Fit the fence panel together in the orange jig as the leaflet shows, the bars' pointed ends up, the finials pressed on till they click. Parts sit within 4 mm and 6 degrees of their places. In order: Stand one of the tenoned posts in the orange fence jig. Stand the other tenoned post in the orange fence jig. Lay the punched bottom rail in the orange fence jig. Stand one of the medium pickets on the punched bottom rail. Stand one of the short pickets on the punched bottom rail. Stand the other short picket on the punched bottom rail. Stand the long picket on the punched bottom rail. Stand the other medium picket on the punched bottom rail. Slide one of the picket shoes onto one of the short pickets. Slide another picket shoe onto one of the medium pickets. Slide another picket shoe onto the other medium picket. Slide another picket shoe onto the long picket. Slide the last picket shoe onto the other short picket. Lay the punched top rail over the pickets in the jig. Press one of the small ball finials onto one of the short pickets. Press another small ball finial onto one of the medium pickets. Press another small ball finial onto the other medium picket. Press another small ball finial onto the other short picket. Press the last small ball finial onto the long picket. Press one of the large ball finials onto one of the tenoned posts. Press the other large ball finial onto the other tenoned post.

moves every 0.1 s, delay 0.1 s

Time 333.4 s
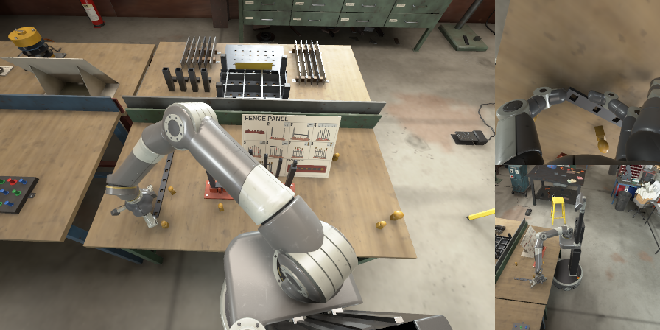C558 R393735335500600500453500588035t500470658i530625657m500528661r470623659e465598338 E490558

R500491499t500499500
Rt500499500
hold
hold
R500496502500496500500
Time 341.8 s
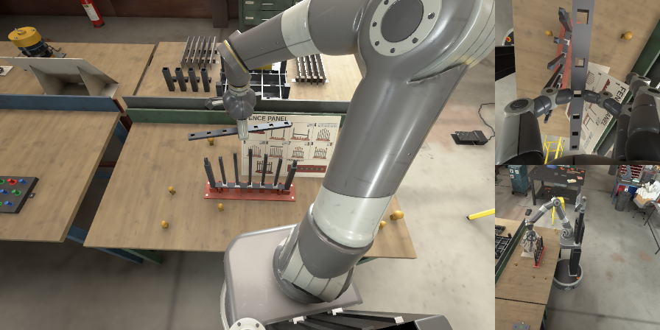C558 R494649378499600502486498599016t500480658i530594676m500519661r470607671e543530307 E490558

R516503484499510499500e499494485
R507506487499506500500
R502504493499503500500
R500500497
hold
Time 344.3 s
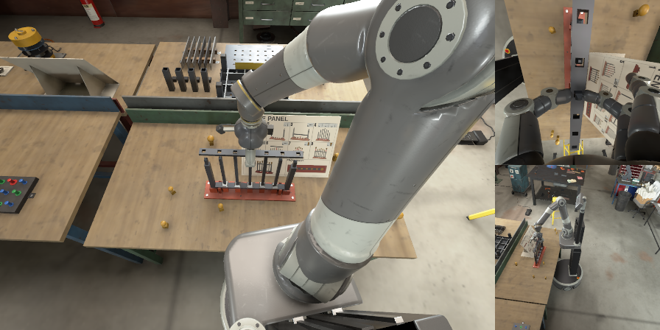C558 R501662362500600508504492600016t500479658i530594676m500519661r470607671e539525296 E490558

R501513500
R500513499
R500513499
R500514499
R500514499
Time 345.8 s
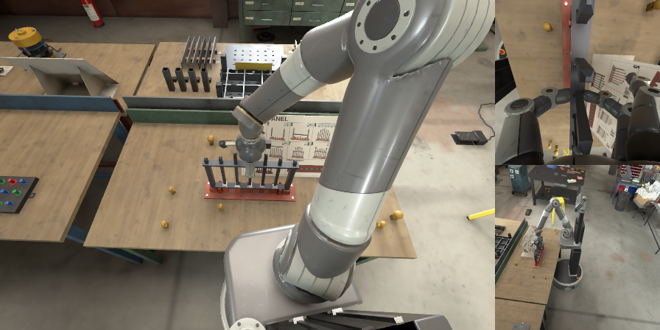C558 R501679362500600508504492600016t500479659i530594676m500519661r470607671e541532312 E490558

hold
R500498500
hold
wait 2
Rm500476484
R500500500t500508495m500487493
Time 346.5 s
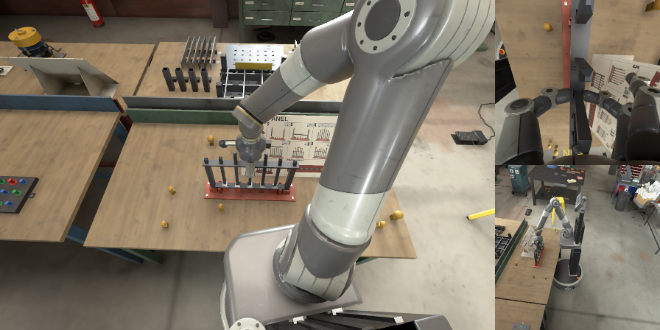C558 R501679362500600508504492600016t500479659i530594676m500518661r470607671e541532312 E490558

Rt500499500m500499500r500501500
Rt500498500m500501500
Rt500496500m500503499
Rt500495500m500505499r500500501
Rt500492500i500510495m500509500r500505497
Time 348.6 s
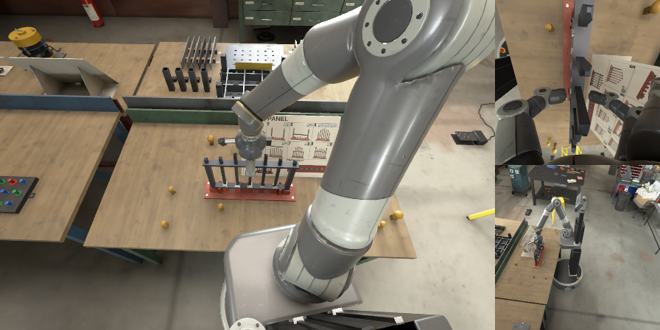C558 R500673362500600508501492600036t500469658i530624657m500529660r470621660e541529306 E490558

R473457486499490501500r500501499
R459473480498488501500r500501499e487493478
R448494476498487501500e495502507
R448509480498488501500e502509531
R452516486499489502500e500513541
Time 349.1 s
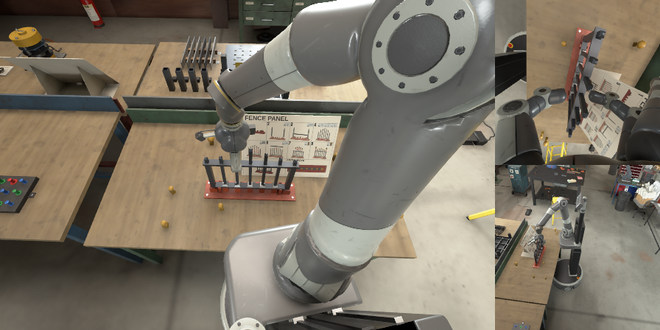C558 R483656354497600507482493598037t500469658i530624657m500529660r470623658e536524293 E490558

R455519490499490502500e493515542
R456521493499491501500e485517541
R457523495500491501500e479519540
R456526498500491501500
R453531500500490501500
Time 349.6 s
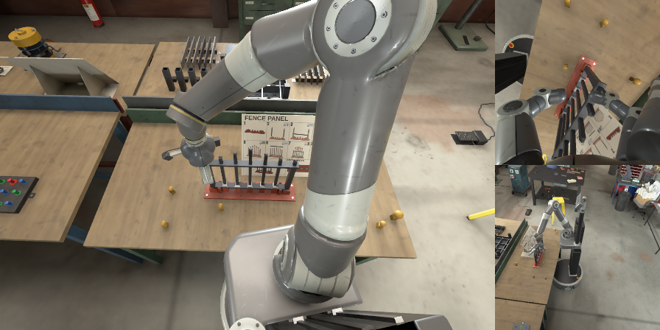C558 R458667348495600504464495593037t500469658i530624657m500529660r470623658e530533316 E490558

R450536503500490501500
R449539506501490501500
R452541509501490501500
R457544513501491501500e461545529
R461547516501492500500
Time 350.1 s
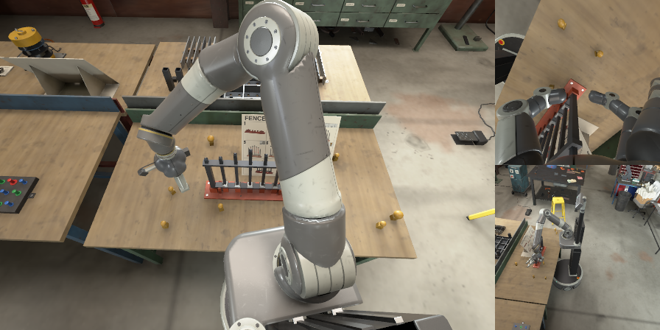C558 R432688350495600502447496585037t500469658i530624657m500529660r470623658e508552337 E490558

R465549519501493500500
R469548519501493500500
R476544516502492500500
R484536512502492500500
R491526507501493500500
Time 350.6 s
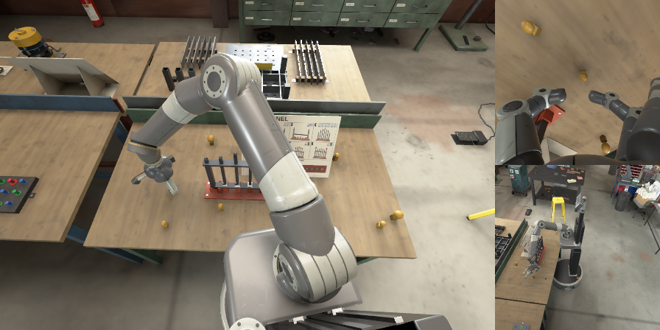C558 R413714359497600501435497576037t500469658i530624657m500529660r470623658e488579347 E490558

R497516504501495500500
R500507503
hold
hold
hold
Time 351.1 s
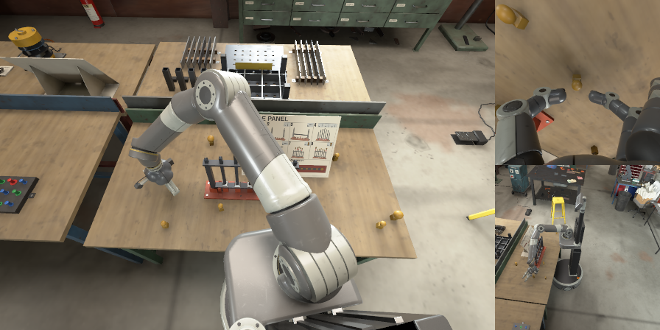C558 R411722361498600502430497571037t500469658i530624657m500529660r470623658e484586348 E490558

R500508500e500507503
R500517500500499500500e498514504
R500523500
R500524500
R500520500
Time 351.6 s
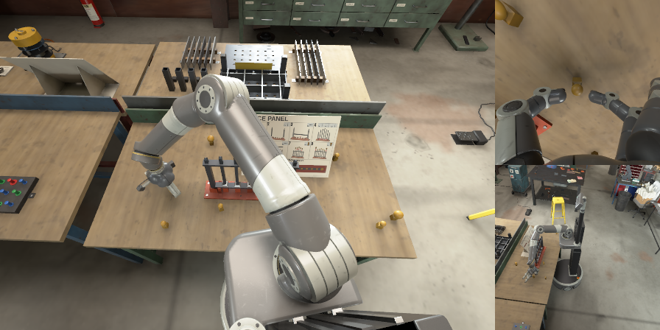C558 R411728361498600502429497570037t500469658i530624657m500529660r470623658e483591349 E490558

R501516501
R501509501501500501500
hold
hold
hold
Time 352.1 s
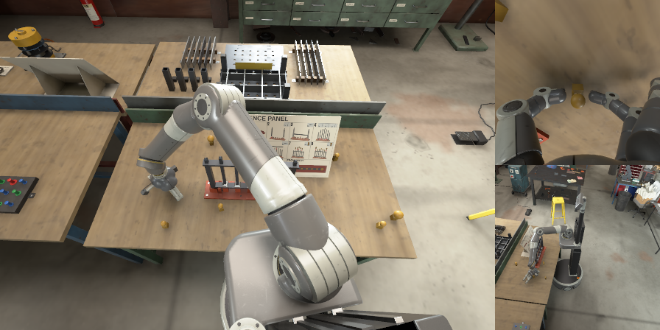C558 R411736361497600502429496570037t500469658i530624657m500529660r470623658e481596349 E490558

Rt500504500m500496500
R500500500t500505500m500495500
Rm500495500
Rt500503500m500495500
Rt500503500m500495500
Rm500495500
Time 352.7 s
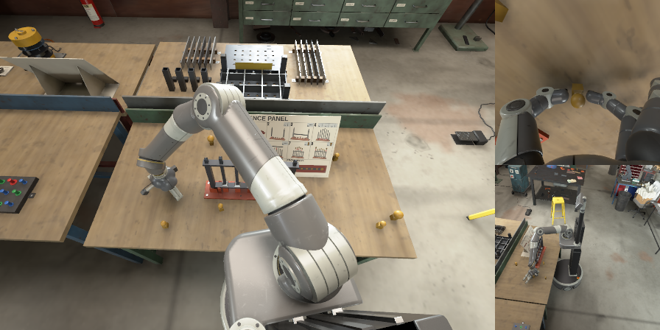C558 R411735361497600503429496570027t500473658i530624657m500524660r470623658e481595349 E490558

R500500500t500503500m500495500
Rt500504500m500495500
Rt500504500m500495500
Rt500504499m500501500
Rt500502498m500496498r500501499
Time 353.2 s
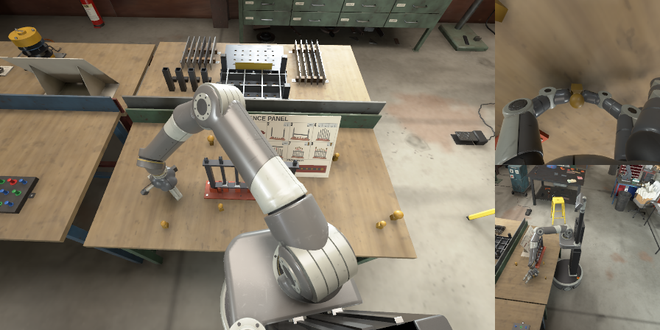C558 R411736361497600503429496570017t500477659i530624657m500517660r470623658e481595349 E490558

Rt500507495i500495505m500487492r500498502
Rt500512493i500493506m500477487r500494505
Rt500514492i500493506m500477486r500491507
Rt500515492i500492506m500476486r500491507
Ri500492506r500494505
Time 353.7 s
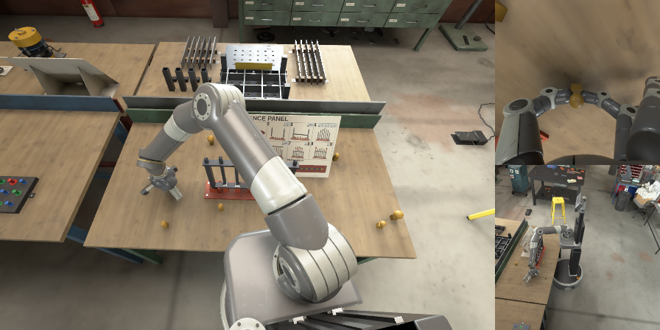C558 R411736361497600503429496570013t500479657i530618662m500515659r470616664e481595349 E490558

Ri500492506r500497502
Ri500492505
Ri500492505r500498501
R500499500i500493504r500497502
R500493500i500493504r500497502
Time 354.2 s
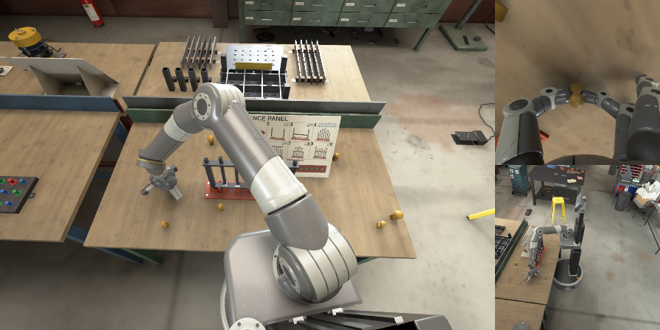C558 R411735361497600503429496570013t500479658i530607670m500515659r470608670e481595349 E490558

R500485500r500496502
R502476500i500495502r500499501
R505469500500501500500r500499500
R509460501500504500500i500497501r500498501e518470499
R515452501499507500500i500496502r500502499
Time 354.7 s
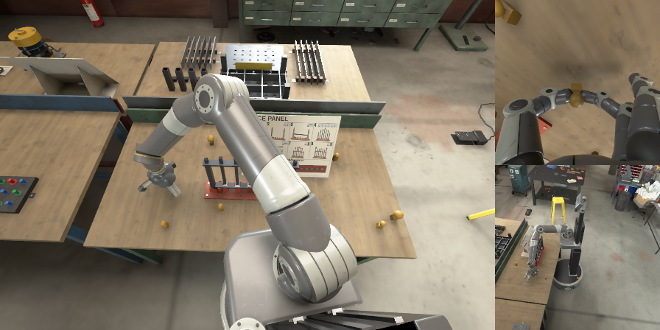C558 R412726361497600503429496571012t500479658i530598675m500515660r470606671e484587348 E490558

R519447502499508500500
R522445502499509500500
R525445502499510500500
R528447503499511499500e534462487
R531449504498511499500
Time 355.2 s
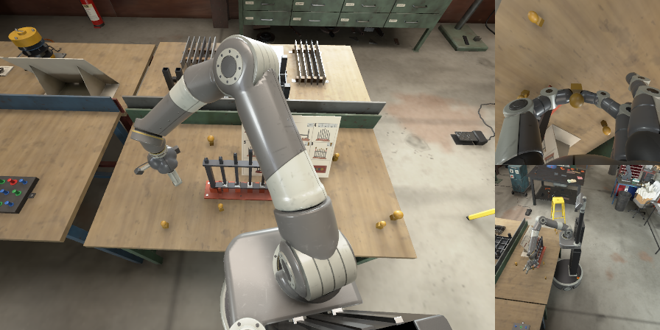C558 R422697362496600503441495581012t500479658i530594677m500515660r470606672e499565344 E490558

R534450504498512499500
R537452503499513499500
R539455501499514499500
R543459501499515499500
R546462501499516499500
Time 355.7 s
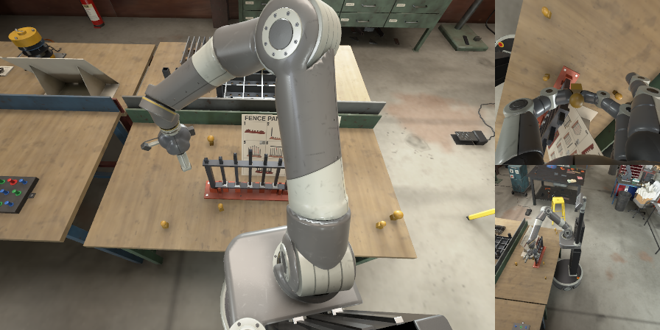C558 R441671364497600503462496592012t500479658i530594677m500515660r470606671e518544331 E490558

R549468499499518499500e529474463
R551477499499519499500e525478464
R547490500499518499500e517484471
R539500502499515499500
R525508502499510499500
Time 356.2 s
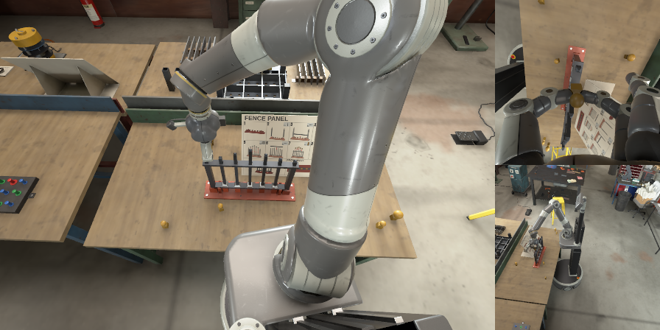C558 R467656364499600504494496600012t500479658i530594677m500515660r470606671e532531311 E490558

R512511501500505499500
R504508500
hold
R500500500
hold
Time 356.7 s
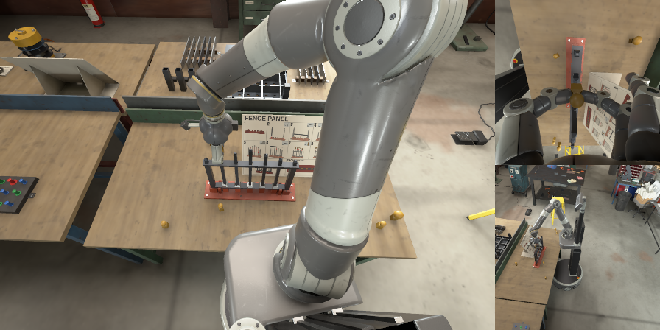C558 R475660364500600504503496600012t500479658i530594677m500515660r470606671e533530310 E490558

R500501500
R498505500501501500500
R496510500
R496512500501500500500
R498513500501500500500
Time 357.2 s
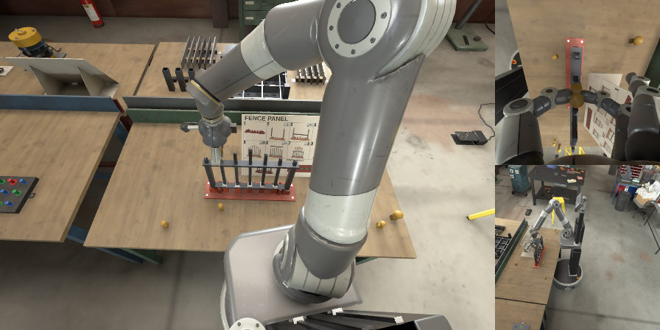C558 R474663364500600505504495600012t500479658i530594677m500515660r470606671e533531312 E490558

R500512499
R501511500
R500509500
R500508500
R500504500
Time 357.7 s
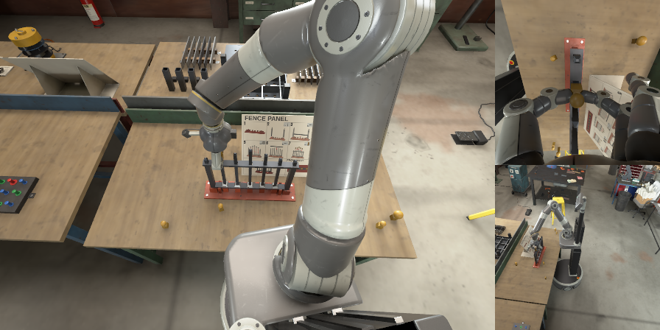C558 R473669364500600505504495600012t500479658i530594677m500515660r470606671e531533316 E490558

hold
hold
Rt500511494m500481489r500501499
Rt500504498m500493497
R501502500t500499500m500501500r500501500
Rt500498500m500502500
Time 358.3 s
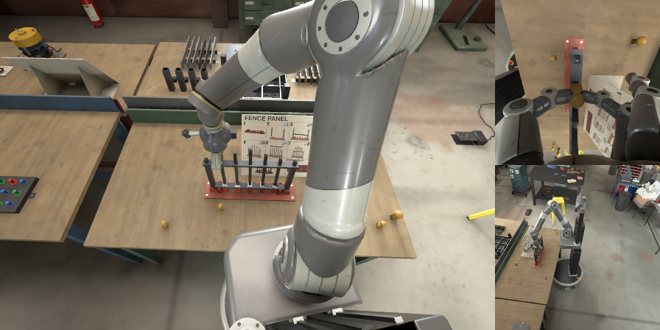C558 R473669364500600506504494600013t500479657i530594677m500515660r470604673e531533316 E490558

Rt500496500m500503500
R500501500t500495500m500504500
Rt500488502i500515492m500513501r500510493
Rt500490501i500522487r500514490
Rt500495500i500522486m500508500
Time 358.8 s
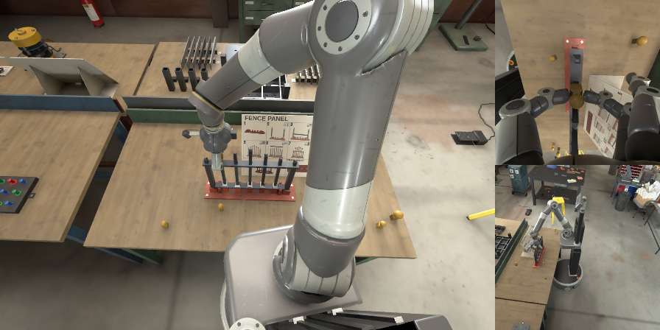C558 R473670364500600505504495600024t500473658i530597676m500521660r470608670e531533316 E490558

R500496500i500516489r500510492
R499489500i500510492r500506495
R491483499i500506495r500505496
R478480496499498500500i500504497
R464488493499497499500e489505508
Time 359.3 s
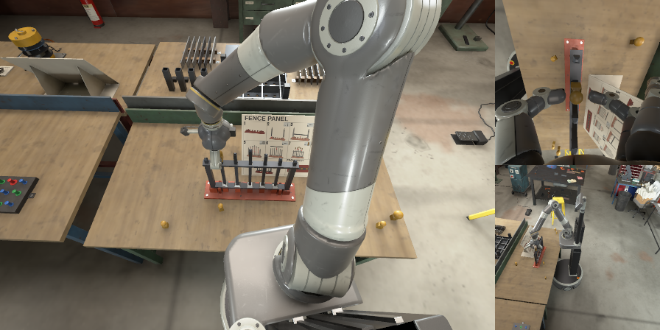C558 R472665364500600505504495600037t500468657i530622659m500529660r470623659e531532314 E490558

R452505489499497499500
R447520485499496499500
R449529480499496500500i500502498
R453533476499497500500
R456536474500498500500
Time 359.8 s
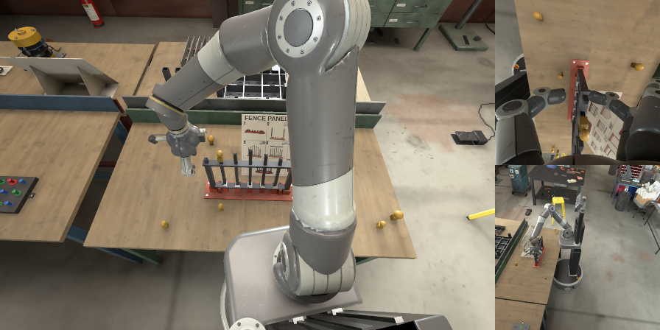C558 R447670357501600503498497600037t500468658i530623659m500529660r470624657e518539324 E490558

R458538473501498501500e460525516
R460539471501498501500
R464540470500498501500
R467542469500498501500
R471544468501498502500
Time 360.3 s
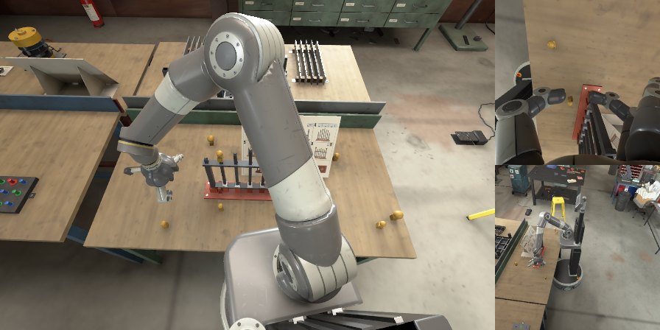C558 R425691342502600502494498600037t500468658i530623659m500529660r470624657e495554332 E490558

R476545466
R481543468e465527495
R486540474e471526496
R491533483
R496524491501499502500
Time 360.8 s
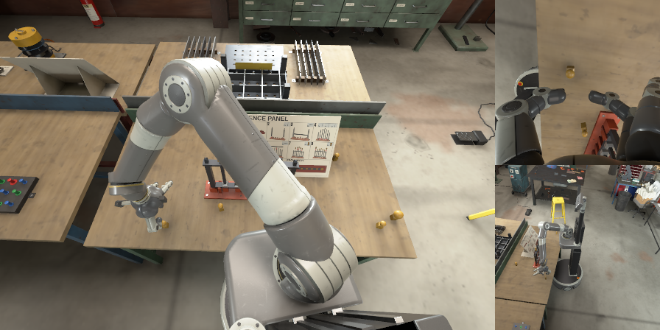C558 R412715325501600503493497600037t500468658i530623659m500529660r470624657e474569331 E490558

R499515496
R500507499
hold
hold
R501499500
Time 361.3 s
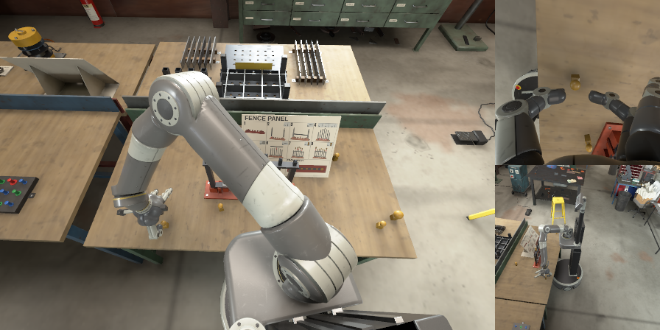C558 R410722322500600504492496600037t500468658i530623659m500529660r470624657e469574329 E490558

hold
hold
hold
hold
R501507499
R501516498
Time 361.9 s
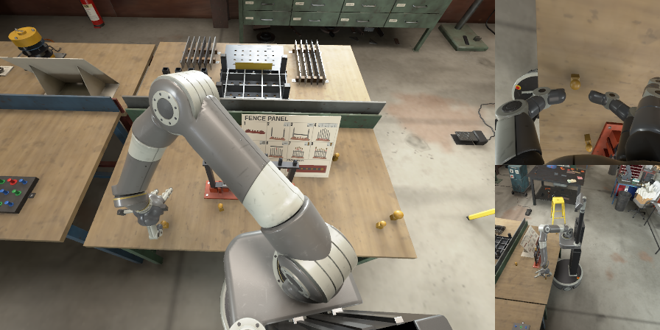C558 R410722322499600504492496600037t500468658i530623659m500529660r470624657e469574329 E490558

R501523498
R500524499500501500500
R500521499
R500516500500500500500
R500509500
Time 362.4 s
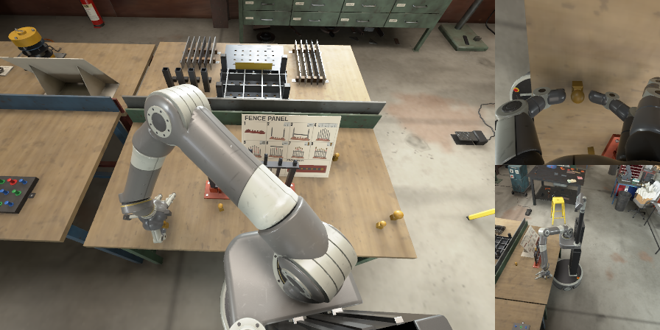C558 R411734321500600503492497600037t500468658i530623659m500529660r470624657e464581329 E490558

hold
R501500500
hold
Rt500504500i500502498m500496500
Rt500505500m500495500
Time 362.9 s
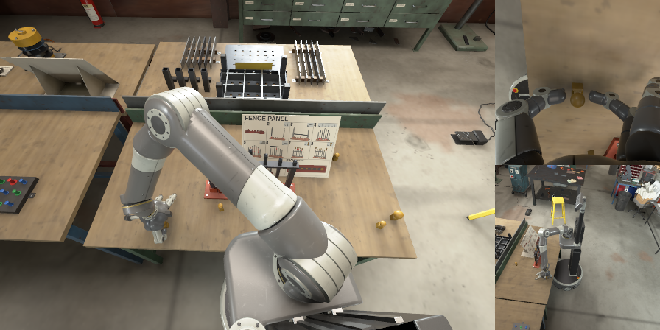C558 R411735322500600503492497600037t500468658i530623659m500529660r470624657e463583329 E490558

hold
Rt500504500m500495500
Rm500495500
Rt500502500
Rt500503500m500495500
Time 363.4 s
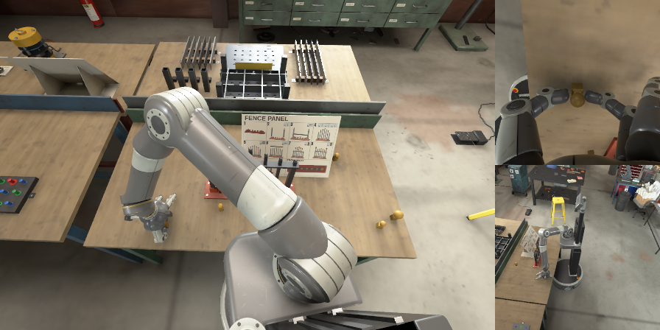C558 R411735322500600503492497600024t500474658i530622659m500522660r470624657e463583329 E490558

Rt500504500m500495500
Rt500504500
Rt500504500m500501500
Rt500504500
Rt500502498i500502498m500495498r500499501
Rt500507495i500499501m500484492r500496504
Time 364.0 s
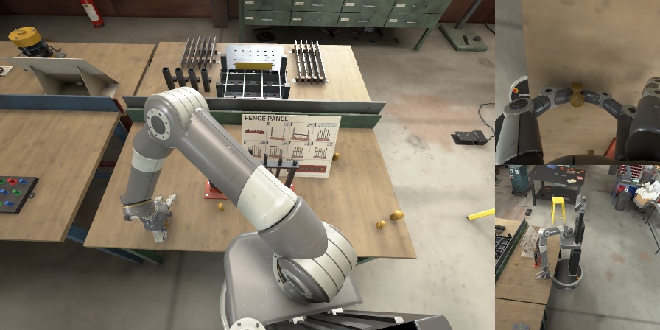C558 R411735322500600503492497600017t500478658i530622659m500519660r470624657e463583329 E490558

Rt500512492i500495504m500476487r500493506
Rt500513492i500492506m500477486r500491507
Rt500515492i500491507m500477487r500491507
Ri500492506r500494505
Ri500492505m500476486r500497502
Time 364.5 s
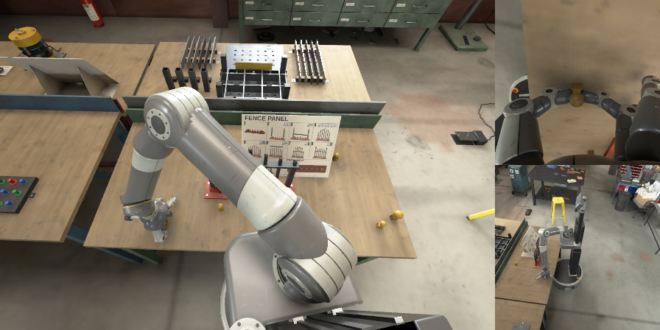C558 R411735322500600503492497600013t500479657i530614665m500515659r470612668e463583329 E490558

hold
R500499500t500515491i500496503r500498501
R500493500i500494504r500497502
R501485500i500494503r500496502
R503475503501500499500i500501499r500496502e511483502
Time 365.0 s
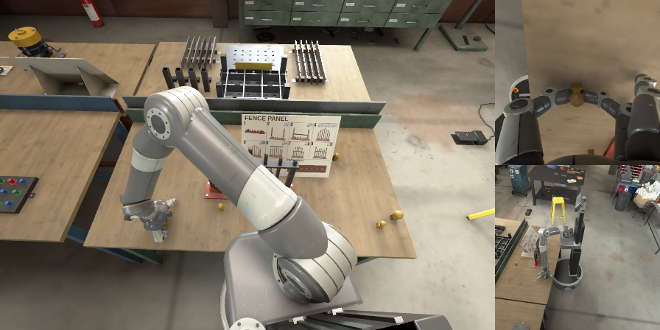C558 R411734321500600503492497600012t500479658i530607671m500515660r470607670e464582329 E490558

R506468508501500498500
R511460516501501498500r500496502
R515453522501501498500r500495502
R520448526501500498500
R523448529501500498500r500496502
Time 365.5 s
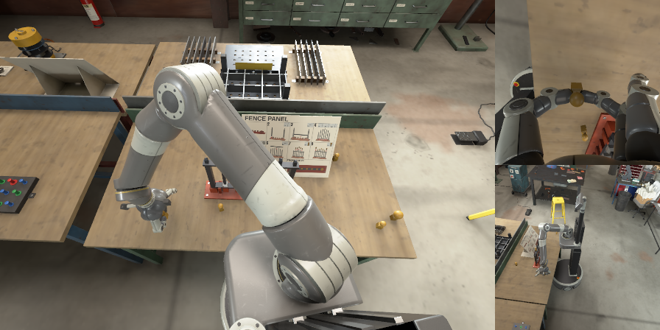C558 R416715328502600506493494600012t500479658i530602674m500515660r470601674e474568330 E490558

R525449530501501497500r500495502e540469501
R527450529e541471499
R531452528500501498500
R534453527499502498500
R537454526499502498500
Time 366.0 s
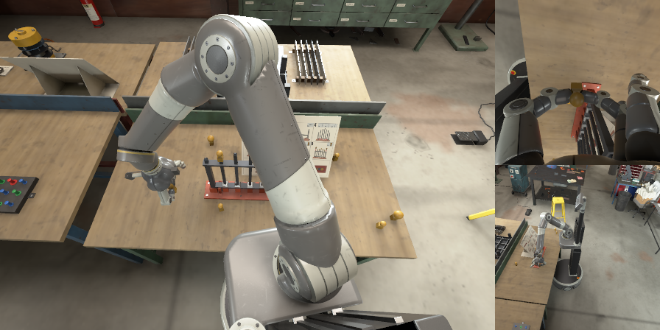C558 R430687344505600508494493600012t500479658i530603674m500515660r470594676e496549328 E490558

R539456526
R542457524499502498500
R544458523
R545460523499502499500e533481476
R548463521499502499500
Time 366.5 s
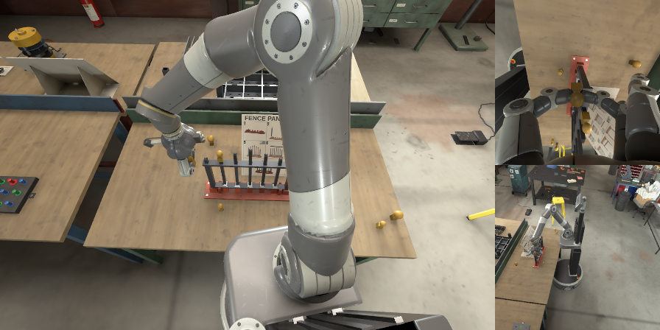C558 R452663357507600507496493600012t500479658i530603674m500515660r470594676e517534316 E490558

R553469517498502499500
R555476512498503500500
R551491505499503502500
R544504499499503503500
R530510497499502503500
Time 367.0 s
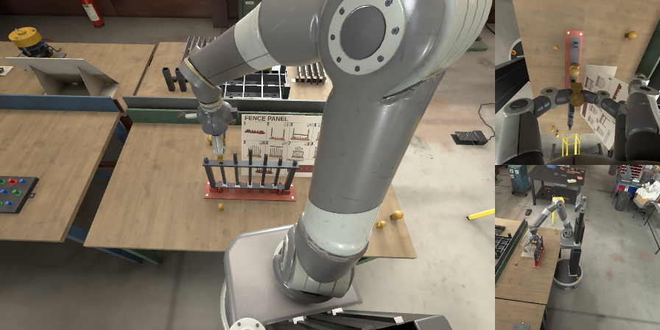C558 R480649364505600505501495600012t500479658i530603674m500515660r470594676e530526299 E490558

R516511498499502504500
R506508499
R502503500
hold
Rt500515492m500476484
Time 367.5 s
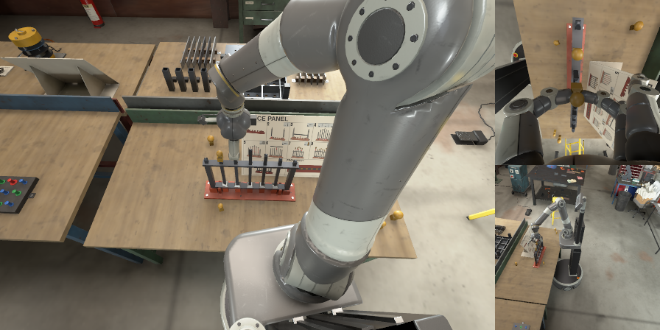C558 R488654363501600503504497600012t500479658i530603674m500515660r470594676e532525296 E490558

R500500500
R498507500501501500500
R496514500502501501500
R497516500502500501500
R499515499
R500513499
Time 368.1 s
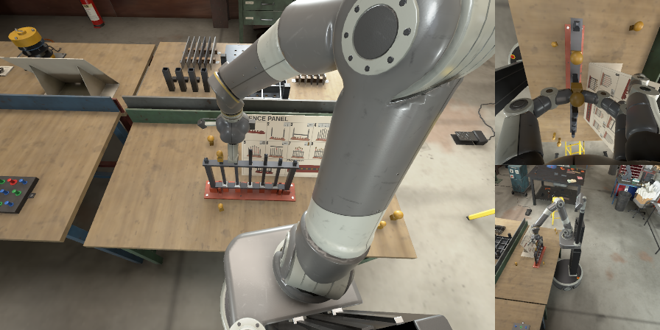C558 R487659363500600505505495600012t500479658i530603674m500515660r470594676e533526299 E490558

R500511500
R500506500
hold
hold
Rt500511494i500504498m500481488
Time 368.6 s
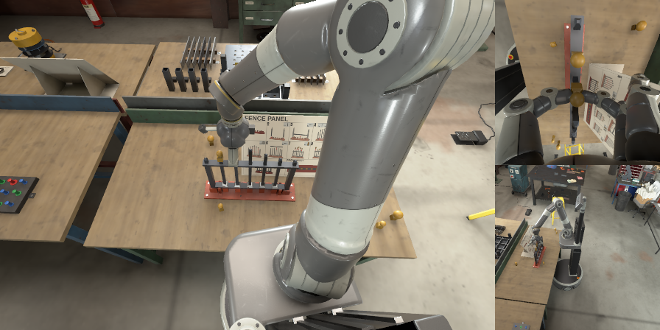C558 R487663363500600506504494600012t500479658i530603674m500515660r470594676e533527303 E490558

Rt500504498i500502499m500493497
R500501500t500499500i500499500m500501500
Rt500498500i500498501m500502500
Rt500496500m500503500
Rt500495500m500504500
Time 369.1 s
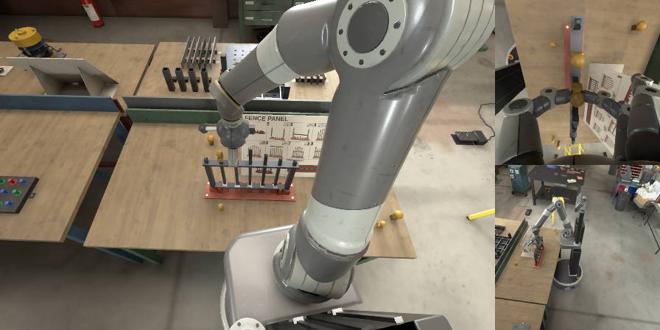C558 R487663363500600506504494600015t500478658i530602674m500517660r470594676e533527302 E490558

Rt500488501i500511493m500513500r500514493
Rt500491501i500514491r500520489
Rt500495500i500515489m500508500r500522486
R500495500i500511491r500516489
R500488499500499500500i500509492r500512491
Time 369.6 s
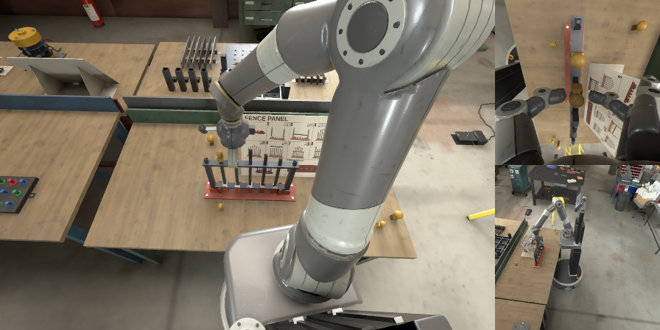C558 R487663363500600506504494600037t500468658i530615665m500529660r470614665e533527302 E490558

R498480497500495500500i500509492
R494473494500488500500i500508493r500504497
R489474491500481500500i500508493
R486483489499476499500i500505496
R485493488499473499500e501499496
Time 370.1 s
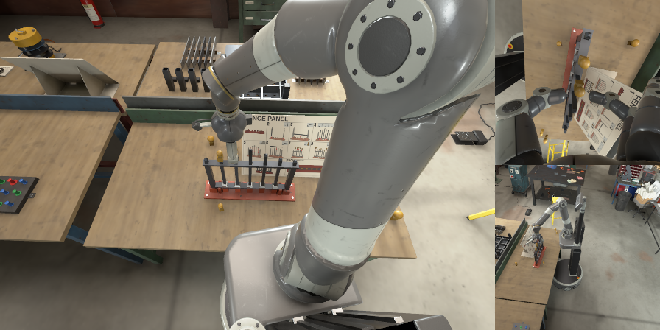C558 R484651360499600506482493598037t500469658i530624658m500529660r470624658e531524292 E490558

R485500489499472500500r500501499
R487504489499472500500
R488508489500472500500
R489511489500472500500r500502498
R490515489499472500500
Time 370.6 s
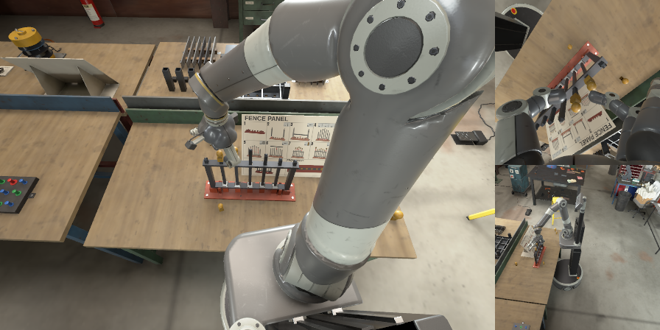C558 R476653354497600505434495575037t500469658i530625657m500529660r470623659e532524292 E490558

R490519489499472500500
R489525489500472500500
R488533487500473500500r500503497
R489545485500475500500e497520545
R490555486500479500500
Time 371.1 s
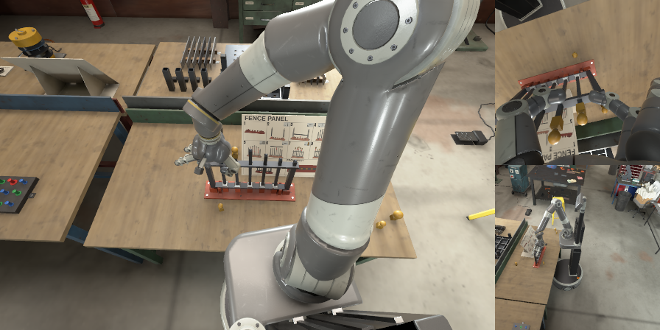C558 R470667347496600501405496531037t500469658i530625657m500529660r470623659e533528306 E490558

R492561487500485500500
R495563489501490500500
R499563492501493501500
R502561494501490501500
R503557496501484500500e462534526
